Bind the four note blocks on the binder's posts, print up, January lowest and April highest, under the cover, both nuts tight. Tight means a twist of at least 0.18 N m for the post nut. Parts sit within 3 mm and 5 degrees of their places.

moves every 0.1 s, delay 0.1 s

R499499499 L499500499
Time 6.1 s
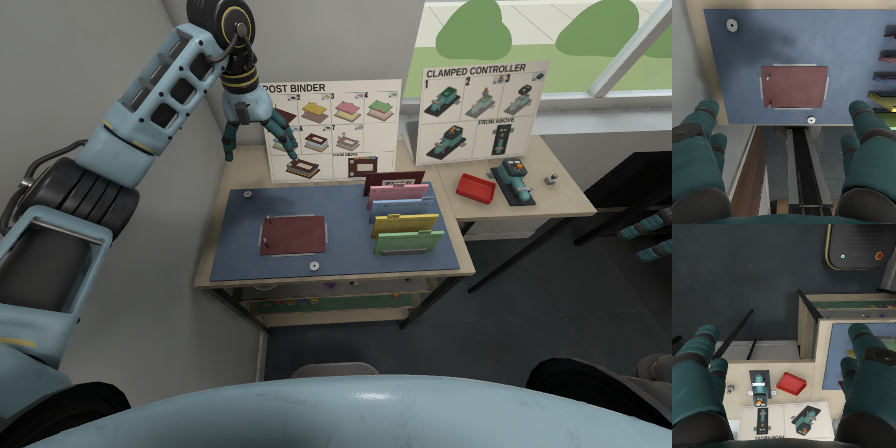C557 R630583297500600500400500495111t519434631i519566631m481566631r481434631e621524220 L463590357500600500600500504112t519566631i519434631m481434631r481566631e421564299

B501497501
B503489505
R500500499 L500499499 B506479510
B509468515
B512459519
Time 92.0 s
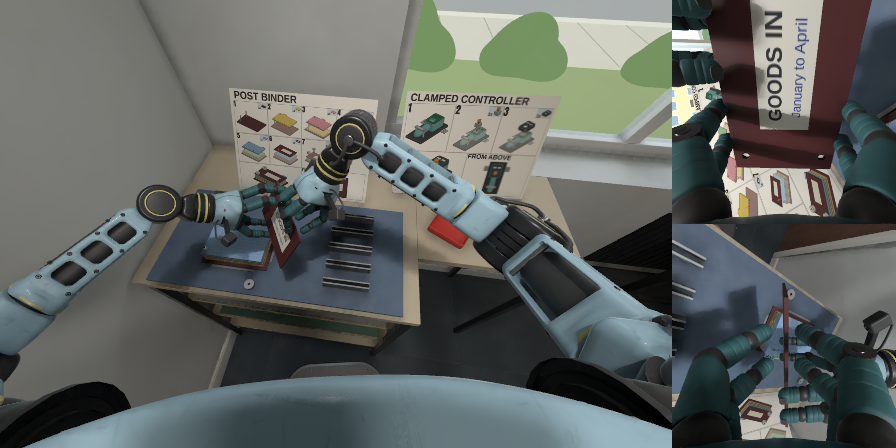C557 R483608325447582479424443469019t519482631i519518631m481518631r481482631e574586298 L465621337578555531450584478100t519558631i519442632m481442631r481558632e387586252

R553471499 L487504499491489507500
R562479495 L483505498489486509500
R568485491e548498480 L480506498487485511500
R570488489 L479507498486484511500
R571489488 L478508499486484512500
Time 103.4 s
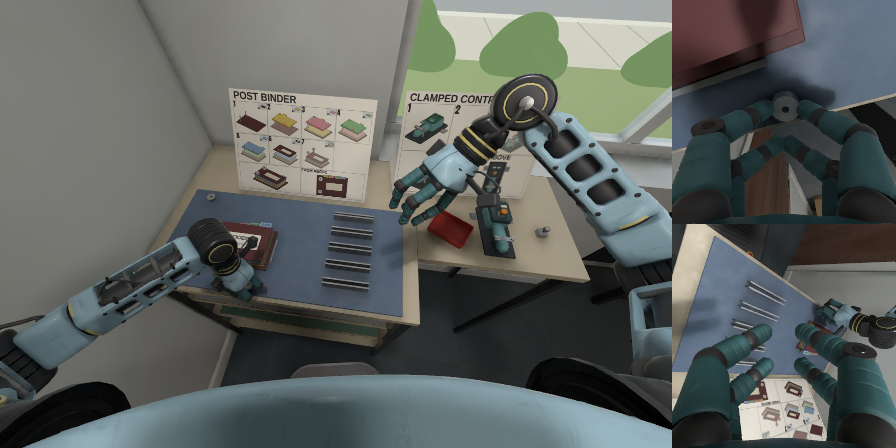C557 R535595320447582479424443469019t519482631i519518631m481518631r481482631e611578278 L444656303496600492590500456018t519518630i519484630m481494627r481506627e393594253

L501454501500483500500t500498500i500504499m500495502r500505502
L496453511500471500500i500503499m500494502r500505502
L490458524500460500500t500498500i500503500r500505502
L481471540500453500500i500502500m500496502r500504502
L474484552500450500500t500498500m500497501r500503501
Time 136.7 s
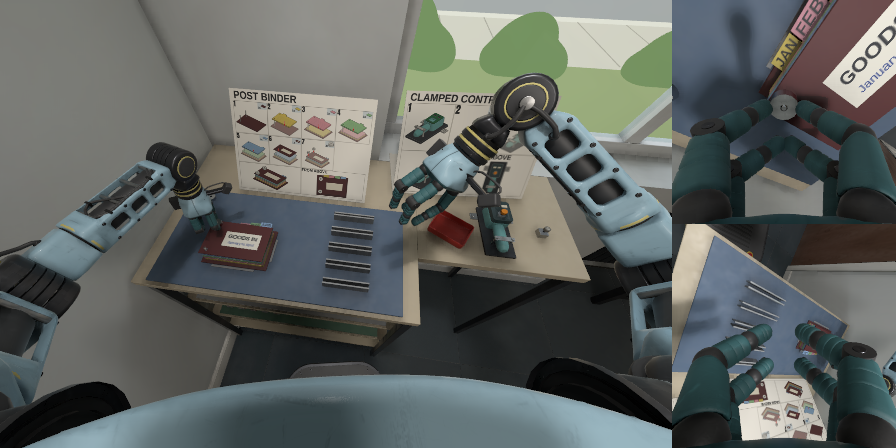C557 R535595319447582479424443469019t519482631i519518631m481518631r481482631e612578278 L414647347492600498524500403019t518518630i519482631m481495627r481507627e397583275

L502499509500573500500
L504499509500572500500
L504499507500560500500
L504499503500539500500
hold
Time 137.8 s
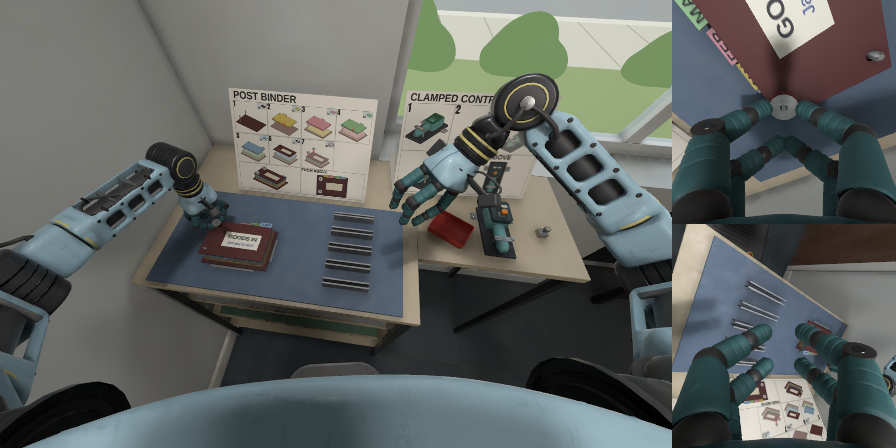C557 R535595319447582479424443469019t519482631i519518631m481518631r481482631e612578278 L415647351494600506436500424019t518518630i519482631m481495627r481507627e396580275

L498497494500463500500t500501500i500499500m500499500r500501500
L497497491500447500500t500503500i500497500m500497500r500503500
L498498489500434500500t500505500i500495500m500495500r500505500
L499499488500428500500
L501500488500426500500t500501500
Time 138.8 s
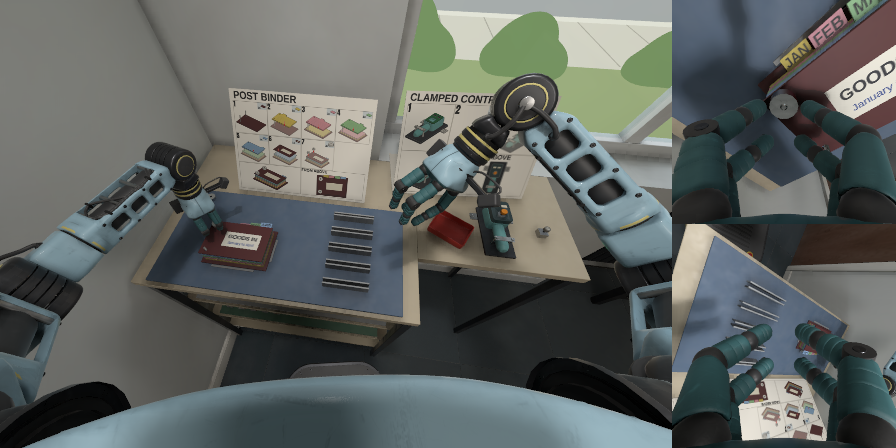C557 R535595319447582479424443469019t519482631i519518631m481518631r481482631e611578278 L416646344495600494580500440030t518523631i519476631m481480630r481520630e398585274

L511501497500425500500
L511502498500429500500m500498501
L508502499500448500500
hold
hold
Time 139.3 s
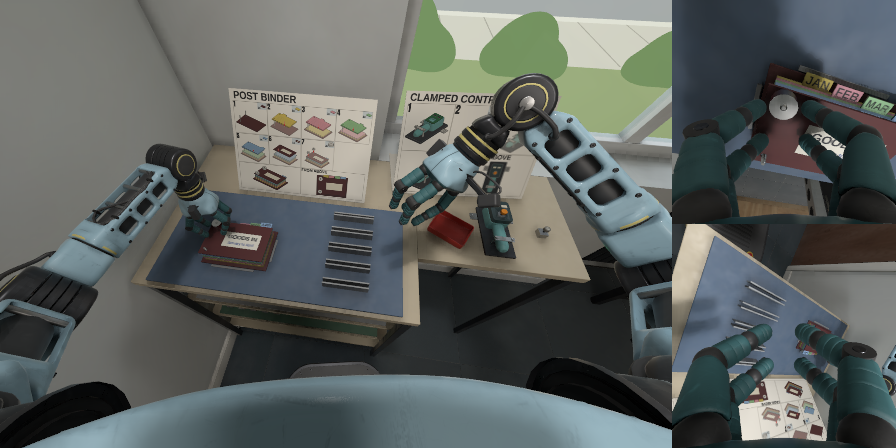C557 R535595319447582479424443469019t519482631i519518631m481518631r481482631e611578278 L420647344502600492597500522031t518523631i519476631m481477631r481523631e401589273

hold
hold
L500499499500500500500
Lt500489501i500512500m500512500r500489501
Lt500494499i500510497m500511497r500491498
Lt500485494i500525490m500525490r500477491
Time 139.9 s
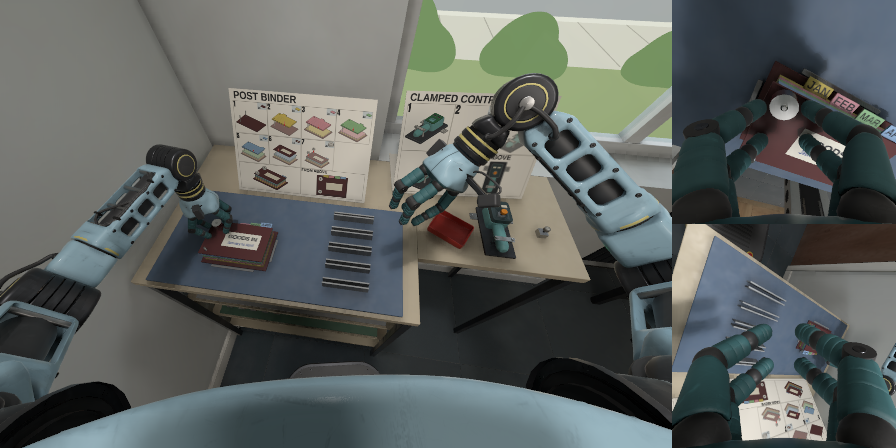C557 R535595319447582479424443469019t519482631i519518631m481518631r481482631e611578278 L420647344503600492595500532022t518519631i519481631m481481631r481519631e401590273

Lt500477488i500536479m500534480r500467480
Lt500474487i500538477m500531480r500469480
Lm500524484r500476484
hold
hold
L498499498500517500500
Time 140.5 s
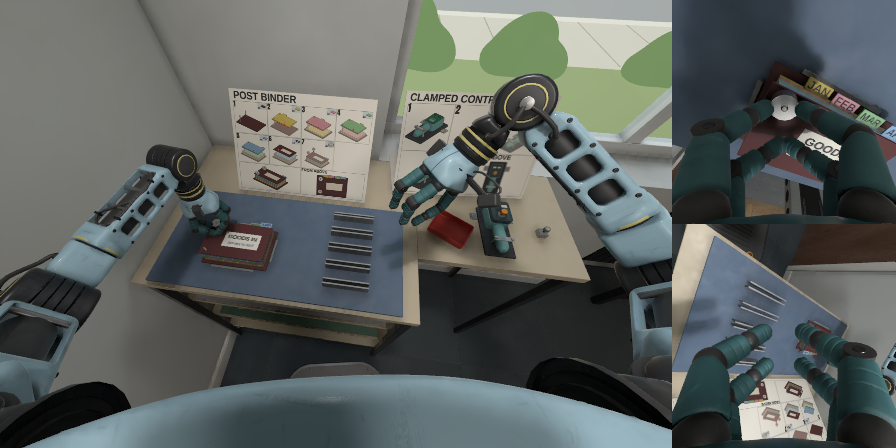C557 R535595319447582479424443469019t519482631i519518631m481518631r481482631e612578278 L420647344503600492595500532017t518517630i519483630m481496626r481506626e401590273

L495499498500535500500
L493499499500549500500e495490504
L492499500500554500500e494489504
L492499501500556500500
L492499502500556500500
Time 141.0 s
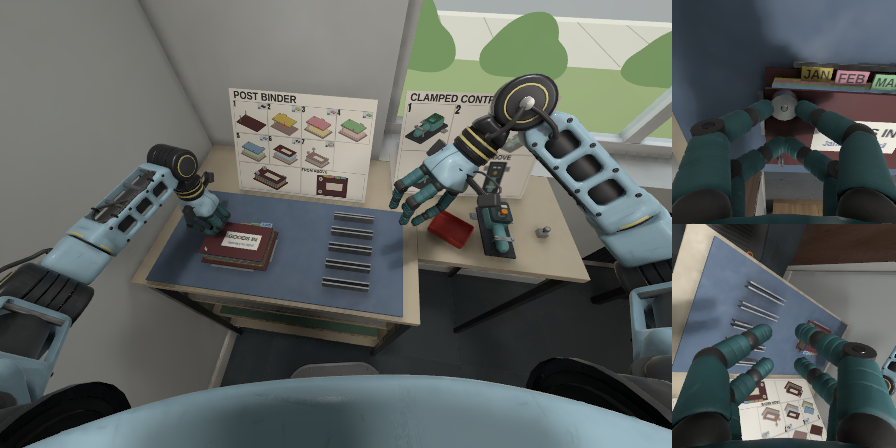C557 R535595319447582479424443469019t519482631i519518631m481518631r481482631e612578278 L417647344498600492597500474017t518517630i519483630m481496626r481506626e399587274

L493499503500556500500
L493499504500556500500
L494499505500557500500
L496499505500554500500
L497498504500540500500
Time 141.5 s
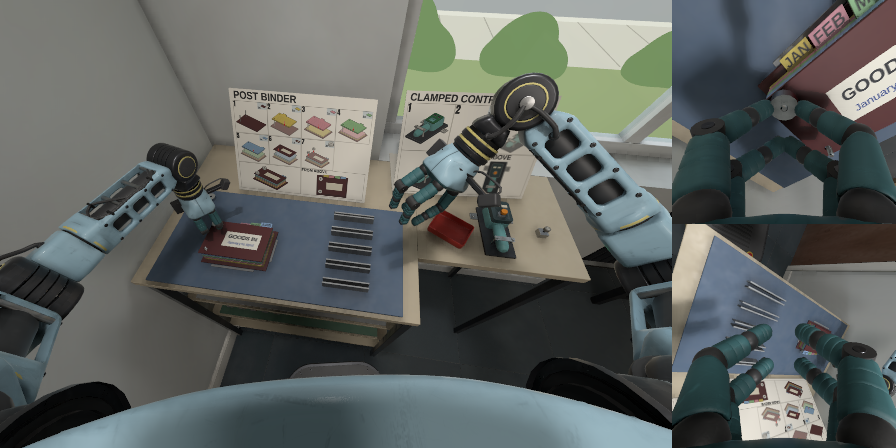C557 R535595319447582479424443469019t519482631i519518631m481518631r481482631e612578278 L415647346493600495558500418017t519517630i519483630m481496626r481506626e398584274

hold
hold
hold
hold
hold
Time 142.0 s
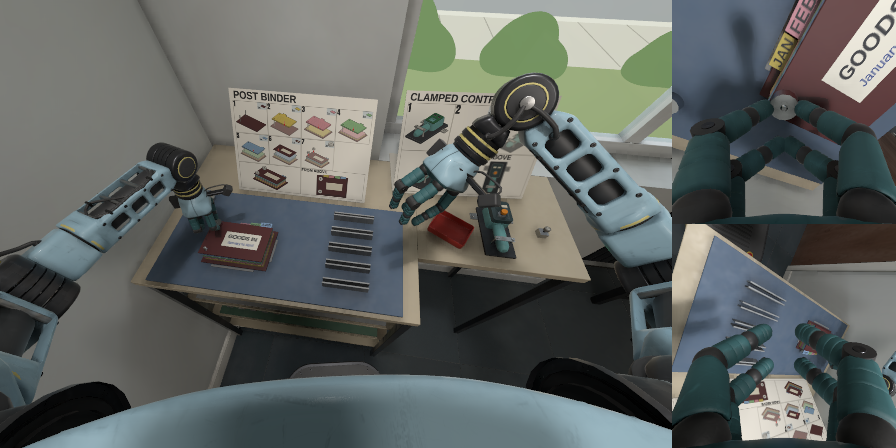C557 R535595319447582479424443469019t519482631i519518631m481518631r481482631e612578278 L414647347492600497534500406017t519517630i519483630m481496626r481506626e397583275

L500499499500507499500
L500499501500515499500
L500499501500520500500
L500499502500522500500
L500499501500516500500
hold
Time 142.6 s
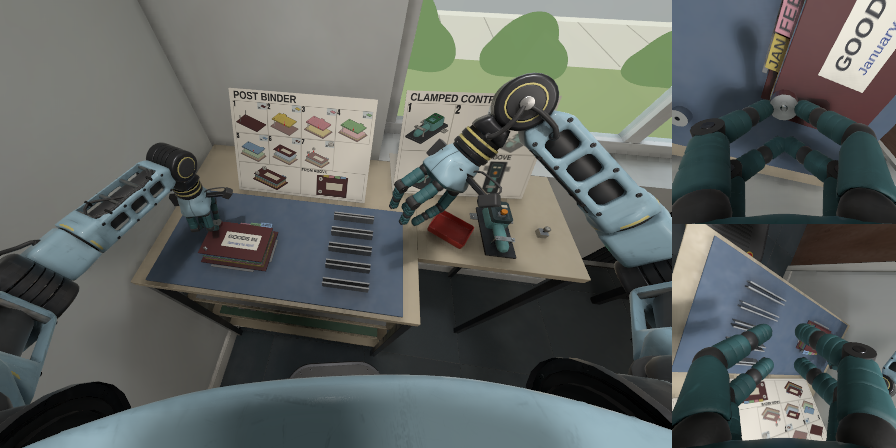C557 R535595319447582479424443469019t519482631i519518631m481518631r481482631e612578278 L414647348492600499514500401017t519517630i519483630m481496626r481506626e397583275

L500498499500504500500
hold
hold
Li500538476
hold
hold
L501498498
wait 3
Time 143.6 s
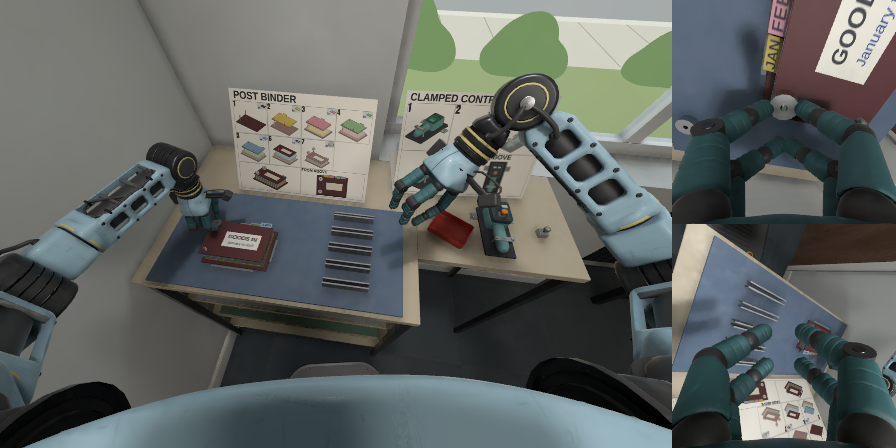C557 R535595319447582479424443469019t519482631i519518631m481518631r481482631e612578278 L414647348491600499510500400017t519517630i519483630m481496626r481506626e397583275

L501498500500512500500
L501498502500522500500
L501498502500522500500
hold
hold
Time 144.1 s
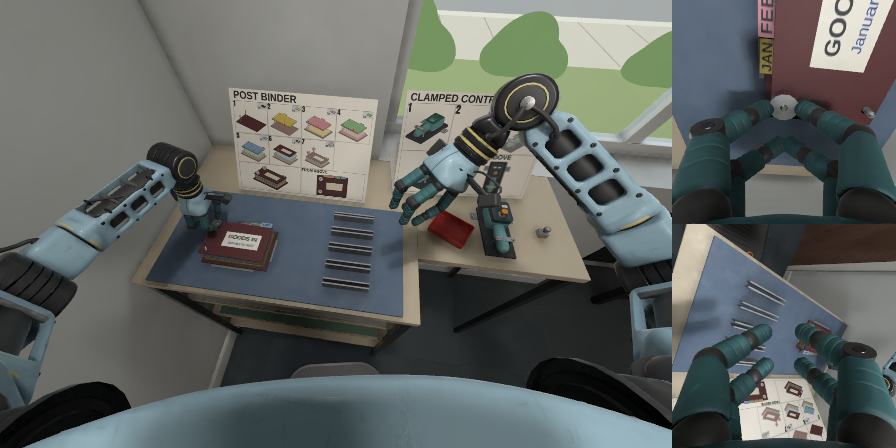C557 R535595319447582479424443469019t519482631i519518631m481518631r481482631e612578278 L414647348491600501492500400017t519517630i519483630m481496626r481506626e397582275

hold
hold
hold
L501498499500510499500e499495502
L501498501500518499500
L501498501500518500500
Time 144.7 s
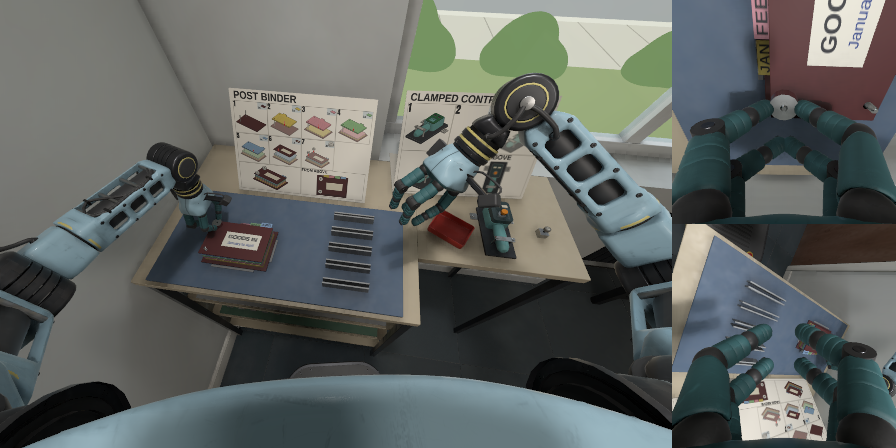C557 R535595319447582479424443469019t519482631i519518631m481518631r481482631e612578278 L414647349492600501485500401017t519517630i519483630m481496626r481506626e397582275

hold
Li501538476
Li501538476
Li501538476
Li501538476
L501498499500506499500i502538476
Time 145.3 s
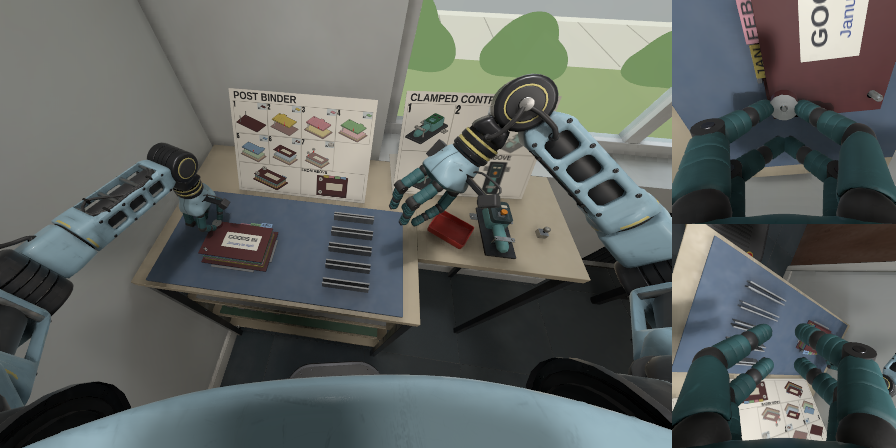C557 R535595319447582479424443469019t519482631i519518631m481518631r481482631e612578278 L414647349492600502473500404017t519517630i519483630m481496626r481506626e396581275

L501498500500514499500i502538475
L501498501500517500500i502538475
L501498500500513500500i502538475
Li502538475
Li502538475
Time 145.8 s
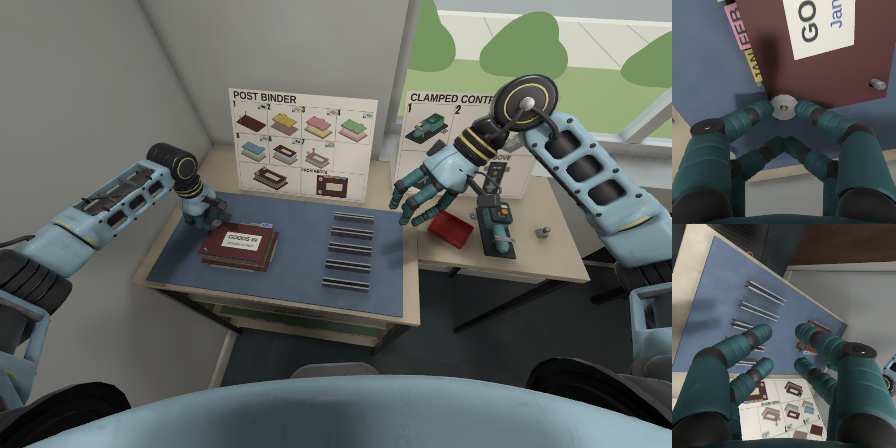C557 R535595319447582479424443469019t519482631i519518631m481518631r481482631e612578278 L414647350492600504459500409018t519517630i519483630m481496626r481506626e396581275

Li502538475
Li502538475
L501498498500502500500i502538475
L501498499500507500500t499476488i502538475
L501498500500511500500i502538475
L501498500500511500500i502538475
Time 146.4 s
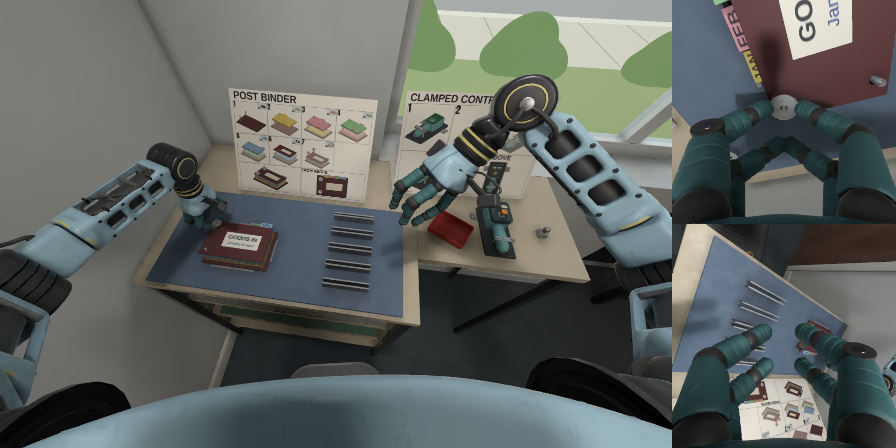C557 R535595319447582479424443469019t519482631i519518631m481518631r481482631e612578278 L414647350492600504456500410018t519517630i519483630m481496626r481506626e396581275

L501498499i502538475
Li502538475
Li502538475
Li503538475
Li503538475
L501498498500503500500i503538475
L501498499500507500500i503538475
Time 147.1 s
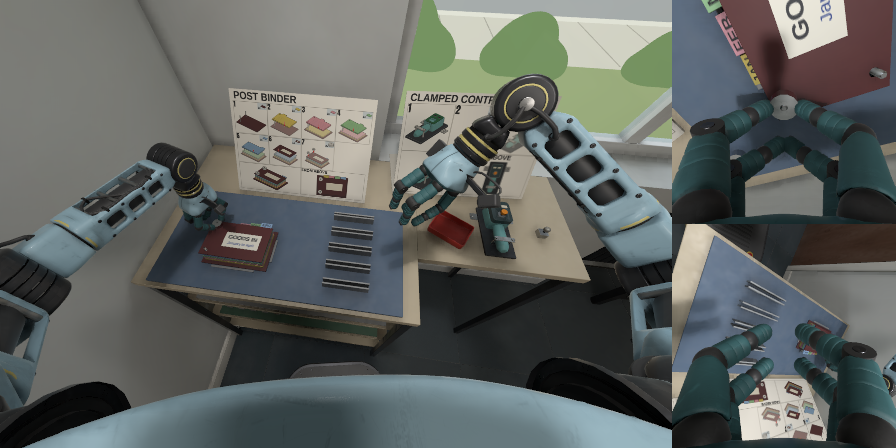C557 R535595319447582479424443469019t519482631i519518631m481518631r481482631e612578278 L415647350493600504449500414018t519517630i519483630m481496626r481506626e396580275

L501498499500509500500i503538475
L501498499i503538475
Li503538475
Li503538475
Li503538475
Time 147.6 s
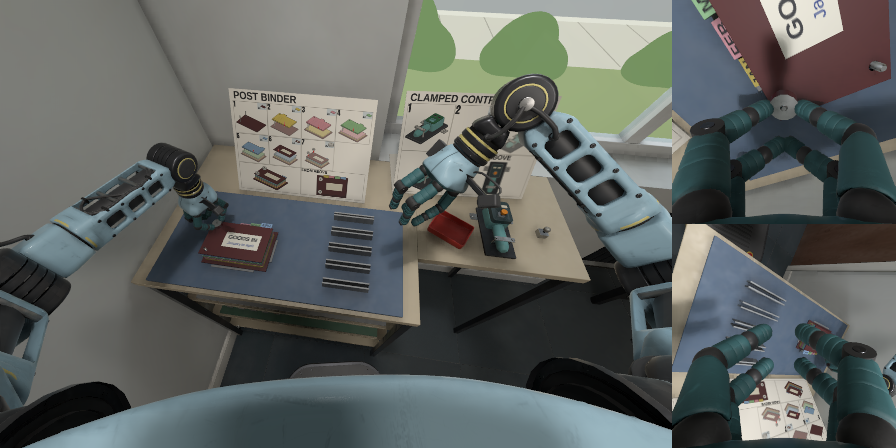C557 R535595319447582479424443469019t519482631i519518631m481518631r481482631e612578278 L415647351493600505443500418018t519517630i519483630m481496626r481506626e396580275

Li503538475
L501498498500502500500i503538475
L501498499500505500500i503538475
L501498499500508500500i503538475
Li503538475
Li503538475
Li503539475
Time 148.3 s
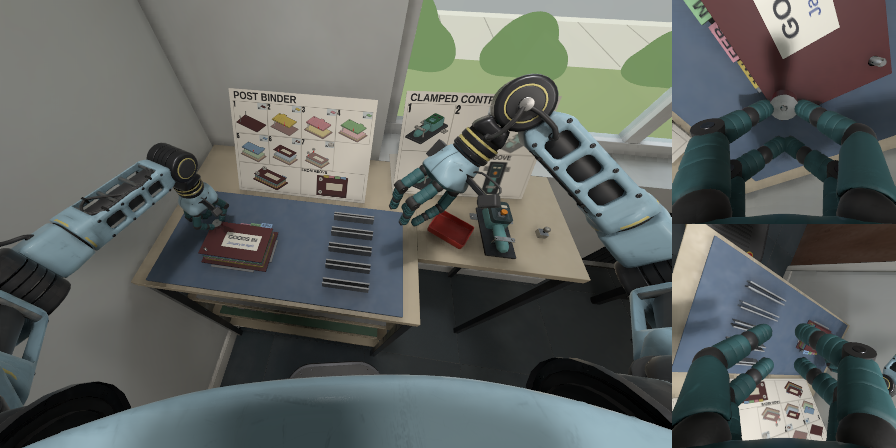C557 R535595319447582479424443469019t519482631i519518631m481518631r481482631e612578278 L415647351493600505438500421018t519517630i519483630m481496626r481506626e396580275

Li504539475
Li504539475
Li504539475
L501498499499503500500i504539474
L501498499499506500500i504539474
L501498499500507500500i504539474
Lt499476489i504539475
Li504539474
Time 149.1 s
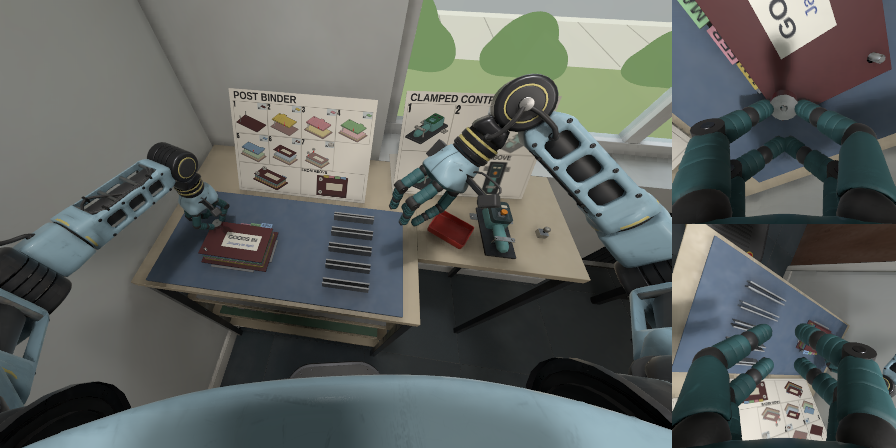C557 R535595319447582479424443469019t519482631i519518631m481518631r481482631e612578278 L415647351493600505436500424018t519517630i519483630m481496626r481506626e396580275

Li504539474
Li504539474
Li504539474
Lt499481492i502531483m500518489r500481489
Lt500493498i501511496m500506497r500493497
Lt500501500i500499500m500499500r500501500
Lt500503500i500497500m500497500r500503500
Lt500505500i500496500m500496500r500505500
Lt499510501i500492500m500485503r500513503
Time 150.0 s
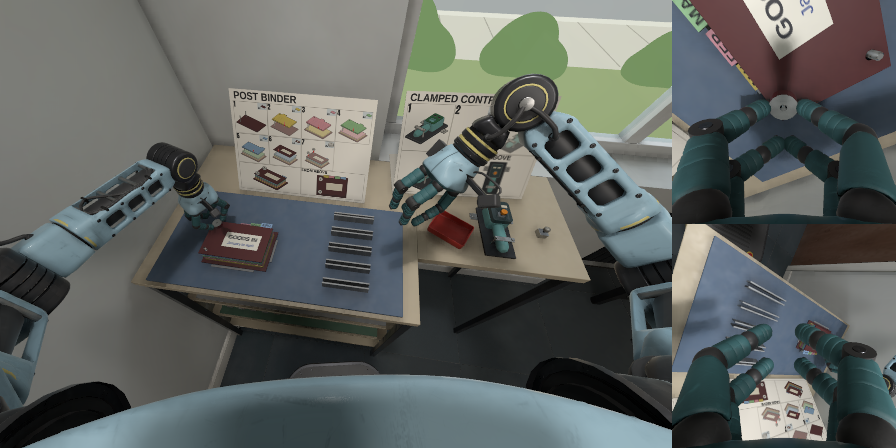C557 R535595319447582479424443469019t519482631i519518631m481518631r481482631e612578278 L415647351493600506434500425024t519520630i519480631m481493626r481508627e396580275

Lt499507501i500492500m500484504r500515504
Li500495500m500485504r500514504
Li500499500m500491502r500509502
Lm500494501r500505501
L500498499r500503500
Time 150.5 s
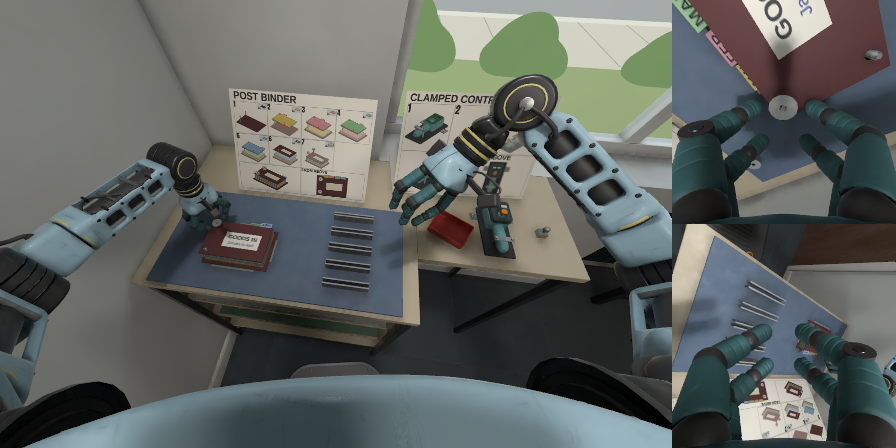C557 R535595319447582479424443469019t519482631i519518631m481518631r481482631e612578278 L415647351493600506433500425038t518527631i519473631m481476631r481525631e396580276

L500490499
L498481498500499500500
L487475494500493500500
L473475488500484500500
L456482481500473500500
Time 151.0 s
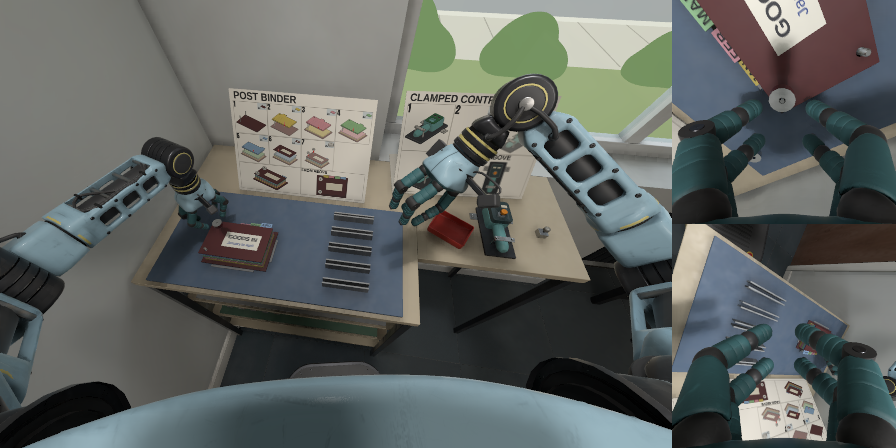C557 R535595319447582479424443469019t519482631i519518631m481518631r481482631e611578278 L413641350493600506436500423038t518527631i519473631m481473631r481527631e393578274

L443490475500463499500
L436495471500457500500
L433498469500454500500
L434499469500454500500
L435499469500453500500
